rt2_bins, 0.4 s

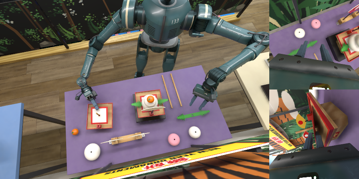R 624 -338 93, 72 66 -19, -14 -13 -98, 13. L 532 255 215, 55 -17 -82, -29 -96 0, 44. Base. Camera 789 -31 1020, -34 -9 -94, -18 98 -3

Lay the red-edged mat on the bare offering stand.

0 104 107 131 116 140 127 226 127 145 98 127 127 79 153 128 128 128
